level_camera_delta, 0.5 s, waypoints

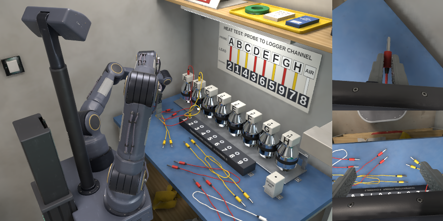R -96 684 1093, 0 100 0, -55 0 83, 110. L -163 957 1582, -53 84 11, 20 0 98, 13. Base. Camera 1030, -3 54 84, 100 5 0

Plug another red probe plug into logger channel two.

R500500500 L594396423497470442488 B500500500
